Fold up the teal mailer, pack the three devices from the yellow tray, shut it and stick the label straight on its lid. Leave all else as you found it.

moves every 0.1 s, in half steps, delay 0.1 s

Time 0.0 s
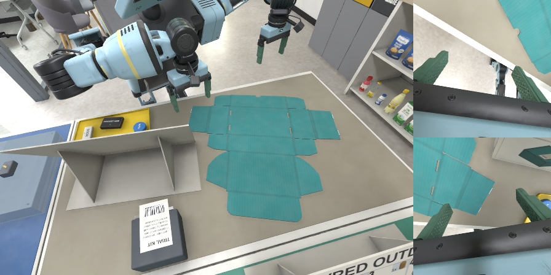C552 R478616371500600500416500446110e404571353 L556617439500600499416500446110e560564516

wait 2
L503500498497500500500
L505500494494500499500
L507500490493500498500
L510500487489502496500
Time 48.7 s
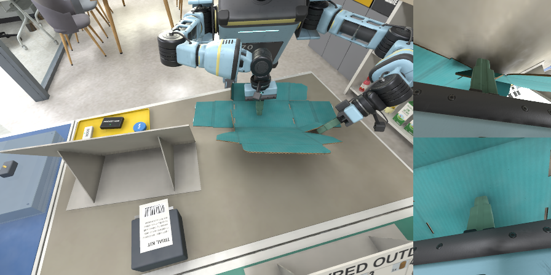C552 R541650389509599490401510506000e462590414 L586639361437577490442445440000e668601429

L447464537448526474500
L426478532460532468500e466462470
L413498519471534467500e441464450
L413522502475530473500
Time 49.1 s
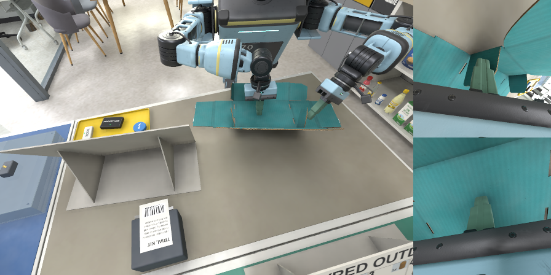C552 R541650389509599490401510506000e462590414 L575633368448581473424442471000e666595427

L430536489481524481500
L457534483487516487500
L481522481494508494500
L494516481
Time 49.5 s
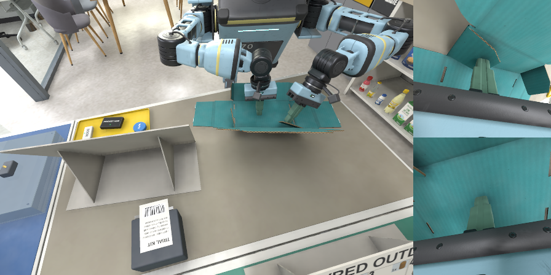C552 R541650389510599490401510506000e462589414 L560639367457585469412453495000e653594417

L508504490503498503500
L530480504508490507500
L554464510513484511500
L568466504515482513500
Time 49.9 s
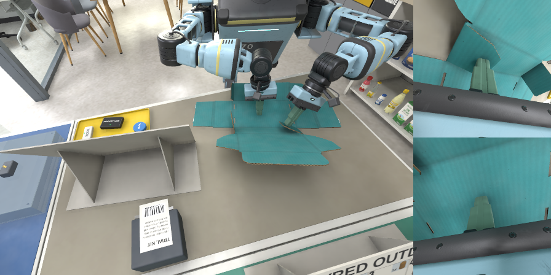C552 R541650389510599490401510506000e462589414 L562638366456585470413452492000e655594418

L564478515520486511500
L549484550527492503500e540488532
L536486580530496498500e529484527
L533488589534496494500e527488526
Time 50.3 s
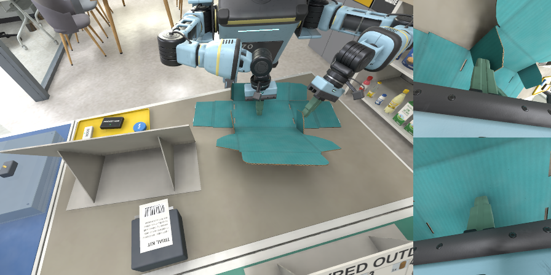C552 R541650389510599490401510506000e462590414 L576632374453586480418449474000e667592428

L533486589535496495500e525486525
L531484589535498495500
L531484591535498495500
L531484591535498495500
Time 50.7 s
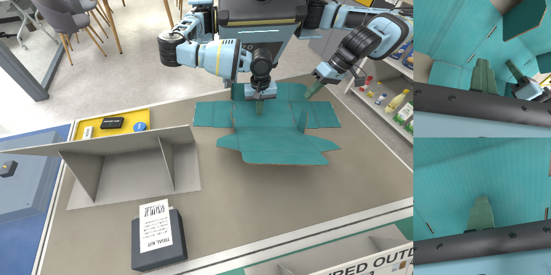C552 R541650389510599490401510506000e462590414 L582629392456590499417459461000e671590433

L529488590529498495500
L524496592518498496500e534496543
L520512591509500499500e533500547
L516530584
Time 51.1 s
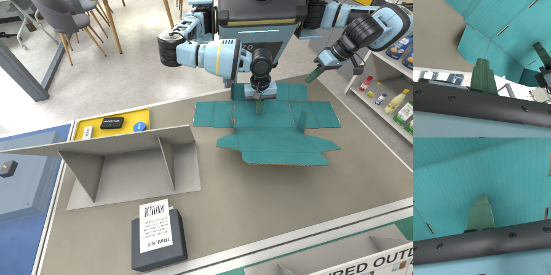C552 R541650389510599490401510506000e462590414 L588626412459590516417470453000e677590440

L511554563
L506578527
L501574503
L501540496
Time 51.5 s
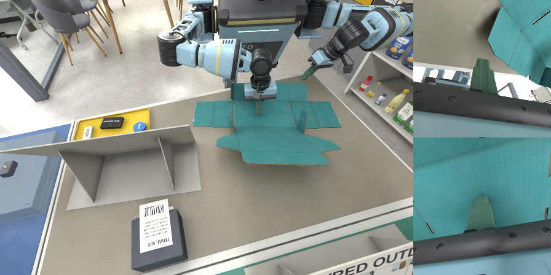C552 R541650389510599490401510506000e462589414 L590638425459589517417471453000e683595448

L501510496
hold
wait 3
L501502496
hold
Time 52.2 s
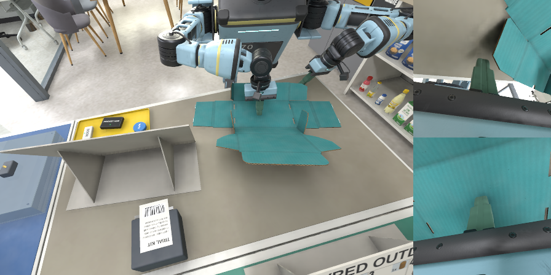C552 R541650389510599490401510506000e462589414 L590643425459589517417471453000e683597448

hold
hold
L498488470497502501500
L493476439493508502500e484484471
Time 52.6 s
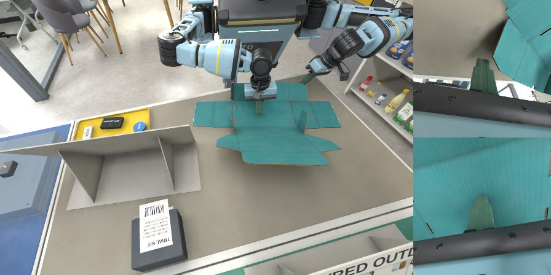C552 R541650389510599490401510506000e462589414 L590642424459589517417471453000e683597448

L486466430482514502500
L474468428472520503500
L454472442469524504500
L439478456472524503500
